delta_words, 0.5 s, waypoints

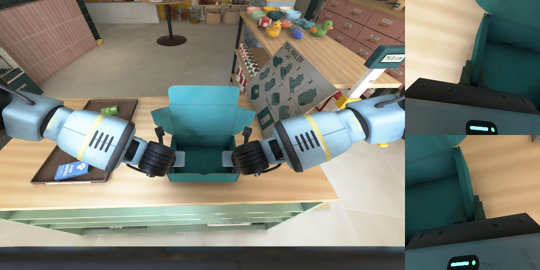R 117 506 296, -1 88 48, 100 1 0, 9. L -114 503 297, -1 86 50, 100 1 -1, 9. Base. Head 0 50. Camera 539, 0 77 64, 100 0 0

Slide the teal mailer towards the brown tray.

R left 2 tipaway 0 close 1 L left 1 down 1 near 1 tipaway 0 close 1 B522550505 E501500
